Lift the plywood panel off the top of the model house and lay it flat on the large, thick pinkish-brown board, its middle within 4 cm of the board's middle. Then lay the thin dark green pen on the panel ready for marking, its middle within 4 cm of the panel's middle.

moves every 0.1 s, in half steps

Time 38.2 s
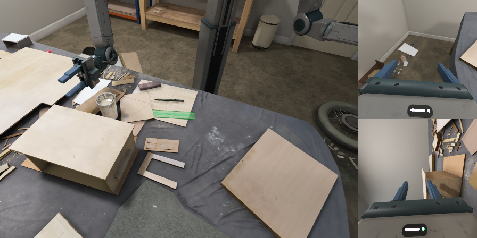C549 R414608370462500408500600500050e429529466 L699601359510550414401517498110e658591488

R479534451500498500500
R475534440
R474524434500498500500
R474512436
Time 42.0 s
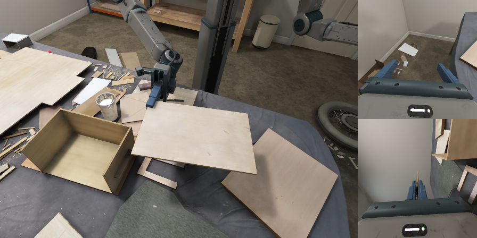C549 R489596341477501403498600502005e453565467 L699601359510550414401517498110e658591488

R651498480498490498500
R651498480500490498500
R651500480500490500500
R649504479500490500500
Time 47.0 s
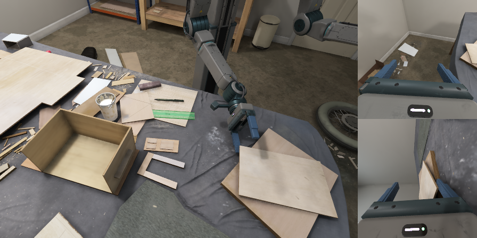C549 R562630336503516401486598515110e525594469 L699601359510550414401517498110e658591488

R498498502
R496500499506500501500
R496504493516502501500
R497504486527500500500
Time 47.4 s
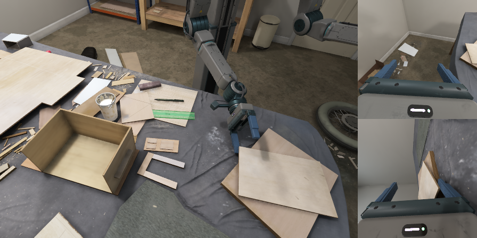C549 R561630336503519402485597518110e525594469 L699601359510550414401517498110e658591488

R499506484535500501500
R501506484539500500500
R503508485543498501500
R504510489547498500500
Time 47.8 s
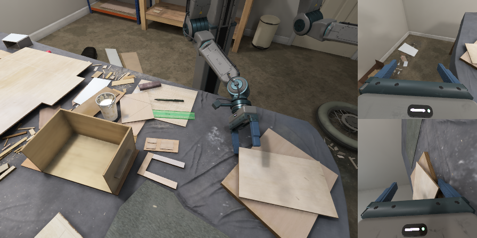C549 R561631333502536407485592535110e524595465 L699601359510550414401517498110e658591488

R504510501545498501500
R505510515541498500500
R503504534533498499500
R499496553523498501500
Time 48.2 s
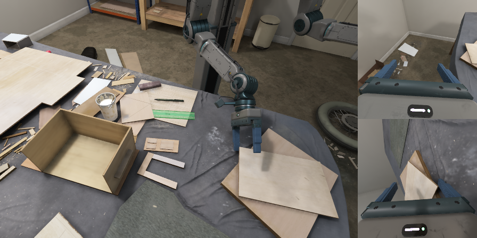C549 R562633334502559419484580558110e524595461 L699601359510550414401517498110e658591488

R489482564520502506500
R473468565519510512500
R458460562523516520500
R445464567526520525500
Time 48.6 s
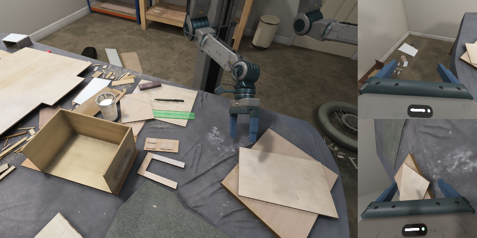C549 R558629344496568427482572568110e525595467 L699601359510550414401517498110e658591488

R436472573528520527500
R431482580529522529500
R428490587529522529500
R427496589529524531500
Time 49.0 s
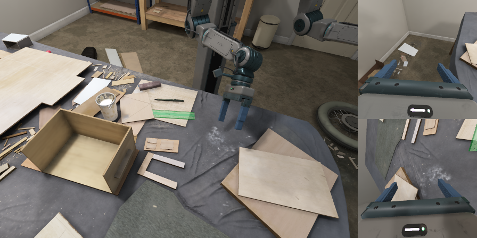C549 R548626356477577440481557580110e527594473 L699601359510550414401517498110e658591488

R427500591529524531500
R425504592529524531500
R425504592529522531500
R426506593529522531500
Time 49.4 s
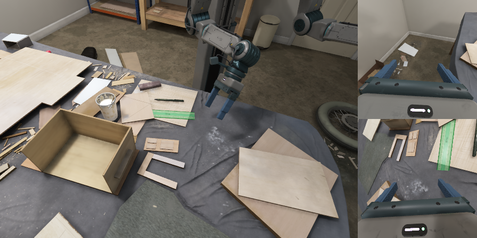C549 R537626369460580455483542589110e526593478 L699601359510550414401517498110e658591488

R426506593529524531500
R423506592529524531500
R423506590529524531500
R423506588529522531500
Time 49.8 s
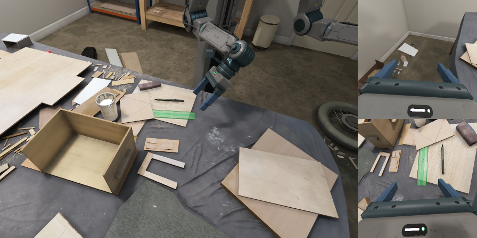C549 R524628386440576477490522597110e524592483 L699601359510550414401517498110e658591488

R426510583529522529500
R428510575526520527500
R437512560523518524500
R449510548518514519500
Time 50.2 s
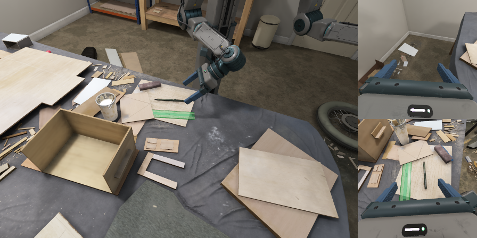C549 R513629397428569494498507600110e517591484 L699601359510550414401517498110e658591488

R463508530513510512500
hold
R491500508
hold
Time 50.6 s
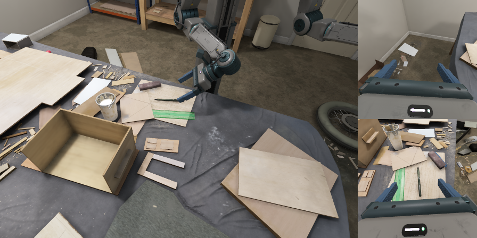C549 R508631402424565502503500600110e514591484 L699601359510550414401517498110e658591488

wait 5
R500500500
hold
hold
hold
R486512503500500500460
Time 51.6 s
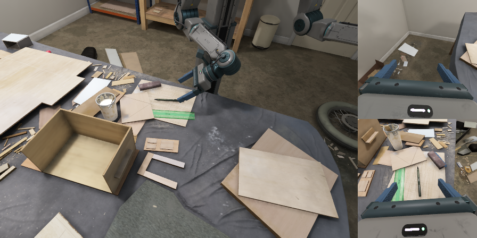C549 R508631402424564502503500600110e514591484 L699601359510550414401517498110e658591488

R473526506500500500460
R461542508500500500460
R459548507500498500460
R462548506500498500460
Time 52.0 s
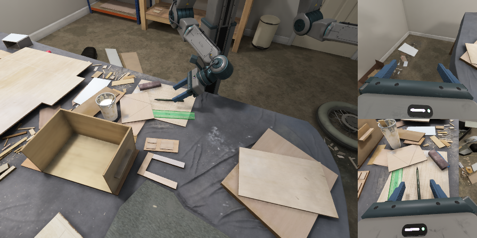C549 R503637403423564502503500600066e508590484 L699601359510550414401517498110e658591488

R472544504500500500468
R480536504
R488528502
hold
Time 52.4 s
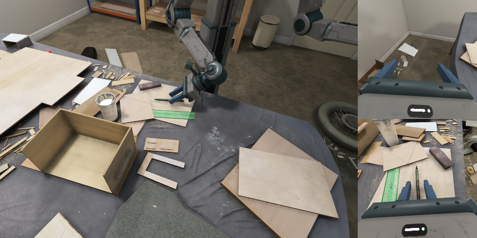C549 R499644403423564502503500600034e505590483 L699601359510550414401517498110e658591488

hold
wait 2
R498498500500500500466
hold
hold
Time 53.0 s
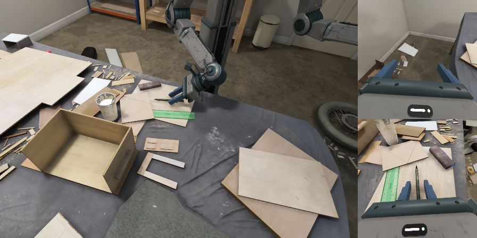C549 R498645403423564503503500600026e505590483 L699601359510550414401517498110e658591488

hold
R500498502
hold
R500494502498498500500
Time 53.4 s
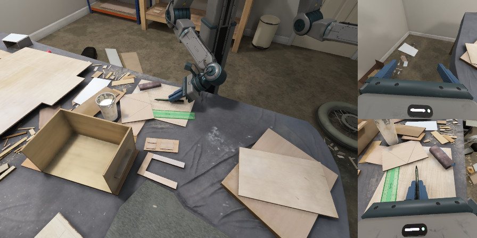C549 R499645403423564502503500600007e505590483 L699601359510550414401517498110e658591488

R503474497500496500500
R509448492500490500500
R522420477500480500500
R536406460500470500500
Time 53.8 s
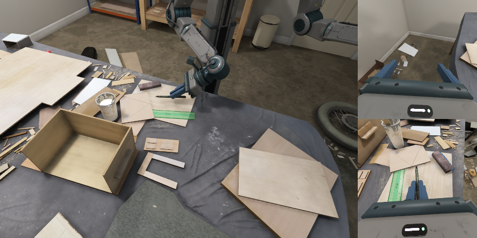C549 R500638402424564498498500600007e505590484 L699601359510550414401517498110e658591488

R555420441500460502500
R568444426500454502500
R577470418498450502500
R582486413498450500500
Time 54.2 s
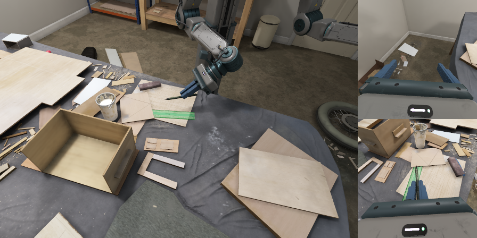C549 R510628391426564480474499597007e516591485 L699601359510550414401517498110e658591488

R582494413498450500500
R584496413500448500500
R586498412500448500500
R586498414500448498500
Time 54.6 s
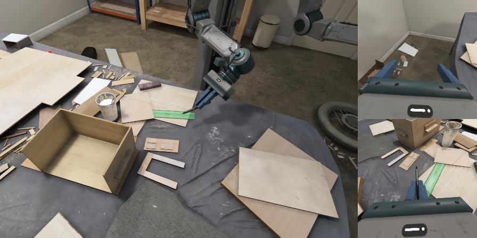C549 R526627374436564458445499583007e527592482 L699601359510550414401517498110e658591488

R588498414498448498500
R588498414498448498500
R588498414500450498500
R588498416500450498500
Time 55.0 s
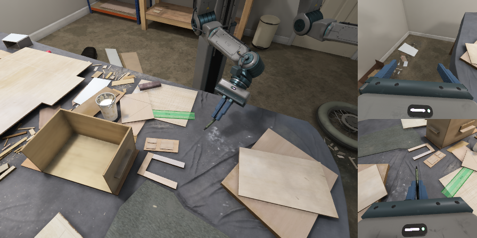C549 R541627360450564441423499564007e534593477 L699601359510550414401517498110e658591488

R588498416500448500500
R589498418500448500500
R589498418500448498500
R591498417500448498500
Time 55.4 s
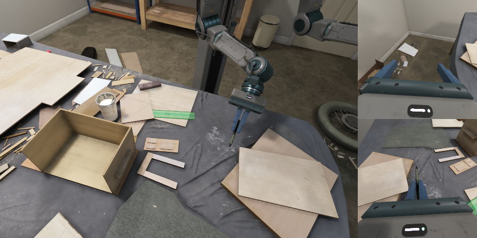C549 R556627346469564430408499539007e538594470 L699601359510550414401517498110e658591488

R589498418500450498500
R589498420500450498500
R589496420500448498500
R591498419500448498500
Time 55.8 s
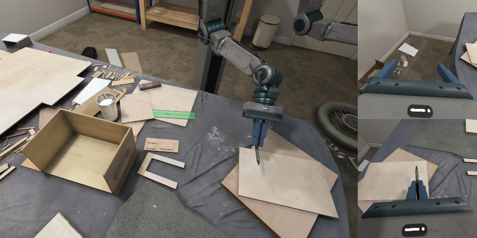C549 R571627333490564424401499512007e540594459 L699601359510550414401517498110e658591488

R591510419500448498500
R588524424500452498500
R574546435500460498500
R559562449500468498500
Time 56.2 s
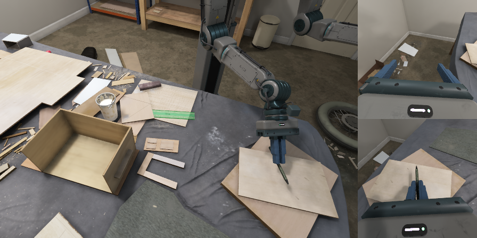C549 R585632320510564424401499486007e542593446 L699601359510550414401517498110e658591488

R538564465500478500500
R523554481
R510534492
hold
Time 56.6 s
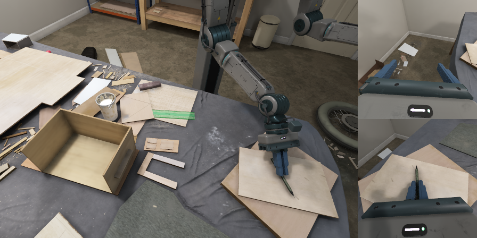C549 R589640317516564425402499479007e542592440 L699601359510550414401517498110e658591488

hold
hold
hold
R498498502500498498540
R498498502500498498540
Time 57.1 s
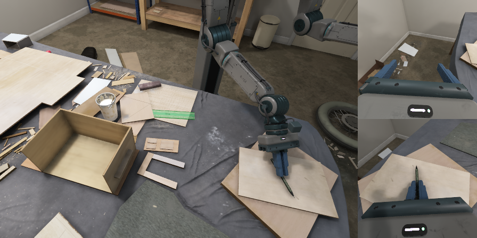C549 R589640317516564425402500478007e542592439 L699601359510550414401517498110e658591488

R498498502500500500540
R498498500500500500540
R498496500500500500525
hold
